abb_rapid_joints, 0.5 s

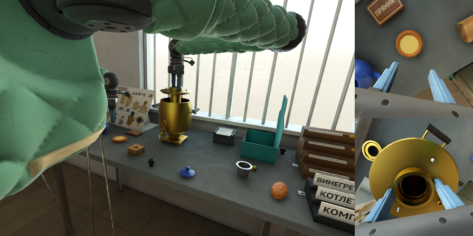R joints 90 32 -92 105 -91 88 -62, 743 -30 320, 0 0 -100, -71 -71 0, 78. L joints 94 58 -121 129 73 -67 24, 553 256 141, 0 -1 -100, -77 -64 1, 59. Torso joints 785. Base. Camera -143 -465 437, 87 41 -28, 44 -90 3
T_ROB_R: MoveAbsJ [89.7,32.0,-91.7,105.0,-91.4,88.2,-62.0], vmax, fine, tool0;
T_ROB_R: g_MoveTo 78.0;
T_ROB_L: MoveAbsJ [93.9,58.3,-121.2,129.4,72.7,-66.9,24.1], vmax, fine, tool0;
T_ROB_L: g_MoveTo 59.5;
Set_torso [785.3];
Set_base [0.0,0.0,0.0];

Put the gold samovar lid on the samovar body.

T_ROB_R: MoveAbsJ [89.0,31.9,-92.1,104.9,-92.2,87.7,-62.0], vmax, fine, tool0;
T_ROB_R: g_MoveTo 69.0;
